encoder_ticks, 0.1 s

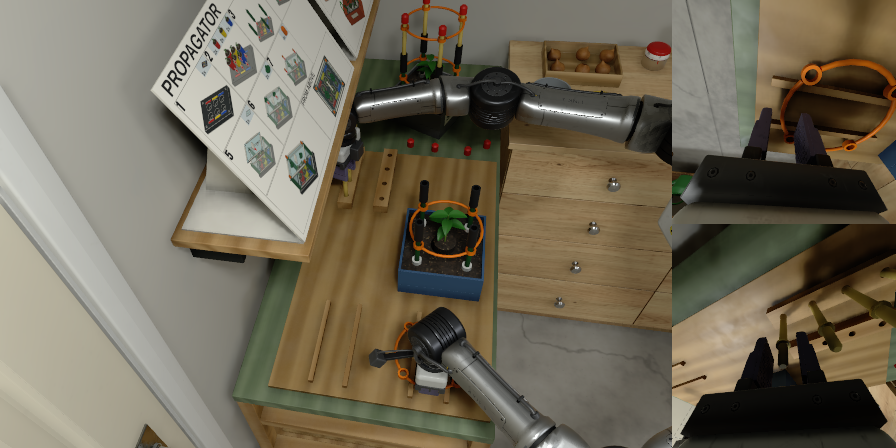R joints 93 29 -105 30 103 -85 31, 708 -415 124, 0 0 -100, -50 -87 0, 31. L joints 79 25 -85 83 80 -90 43, 586 103 63, 0 1 -100, -26 -97 -1, 30. Torso joints 251. Base. Camera 726 545 1093, 1 -63 -77, -100 7 -7
3102,2376,858,2393,3217,1077,2396,31,2945,2328,1086,2994,2954,1027,2539,30,251,0,0,2048

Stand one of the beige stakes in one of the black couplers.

3102,2375,858,2392,3217,1077,2396,0,2945,2328,1086,2994,2954,1027,2539,30,251,0,0,2048
